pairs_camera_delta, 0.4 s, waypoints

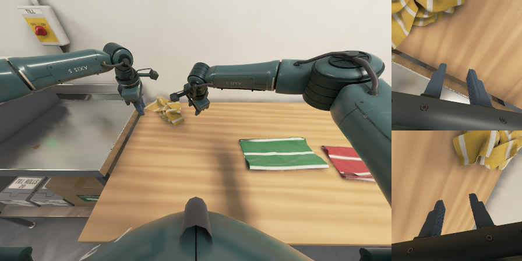R -7 -98 604, -9 30 95, -55 -81 20, 42. L -223 -90 560, 0 59 81, 17 80 -58, 35. Base. Head 0 43. Camera 1281, 0 -73 -68

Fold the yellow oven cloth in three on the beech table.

R: position x=-31 y=+13 z=+26 rotation rx=+6.4 ry=-0.2 rz=-24.7 | L: position x=-7 y=+21 z=-11 rotation rx=-3.4 ry=+3.5 rz=+4.7 grip=+1 | base forward=+0 left=+0 turn_left=+0.0
